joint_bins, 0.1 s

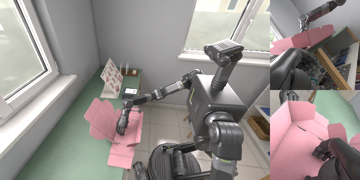R joints 46 12 -46 73 62 -69 -42, 506 6 757, 1 0 -100, 21 98 0, 52, tips 15 13 124, 21 80 126, 4 81 125, -13 81 121, -28 83 109. L joints -1 38 -19 71 140 -63 -122, 357 224 666, 32 -66 -68, -30 61 -73, 52, tips 15 -13 124, 22 -80 125, 4 -81 126, -13 -81 121, -27 -83 109. Torso joints 276. Base. Camera 378 580 1611, 8 -79 -61, -99 -13 3

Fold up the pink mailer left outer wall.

128 128 128 128 128 128 128 147 128 128 128 128 128 128 128 128 128 128 128 128 128 128 128 133 121 130 123 127 135 128 140 128 128 128 128 128 128 128 128 128 128 128 128 128 128 128 128 128 128 128
